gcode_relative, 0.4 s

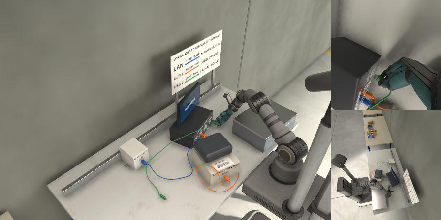R 533 -75 50, 22 97 -10, 2 -10 -99, 5, tips 13 31 105, 18 48 106, 3 49 105. Base. Camera -194 1003 1219, 56 -52 -64, -71 -71 -4

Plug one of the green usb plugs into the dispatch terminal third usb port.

G91 G1 X1.1 Y0.4 Z-3.0 A-0.1 B3.2 C0.8 S0.0
